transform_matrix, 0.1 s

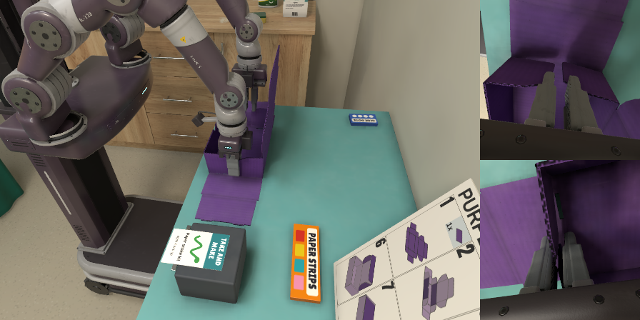R 464 -116 32, -1 0 -100, -1 100 0, 13. L 460 116 76, 0 -9 -100, 100 2 0, 15. Base. Camera 630 -709 599, -19 73 -66, 98 21 -4
right matrix: -1.000 -0.012 -0.006 0.464 -0.012 1.000 -0.001 -0.116 0.007 -0.001 -1.000 0.032; gripper: 0.013
left matrix: -0.023 1.000 0.003 0.460 0.996 0.023 -0.092 0.116 -0.092 0.001 -0.996 0.076; gripper: 0.015
base: 0.000 0.000 0.000

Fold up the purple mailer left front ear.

right matrix: -1.000 -0.012 -0.003 0.464 -0.012 1.000 -0.001 -0.113 0.003 -0.001 -1.000 0.015
left matrix: -0.024 1.000 0.001 0.461 0.996 0.024 -0.091 0.116 -0.091 -0.001 -0.996 0.069; gripper: 0.017
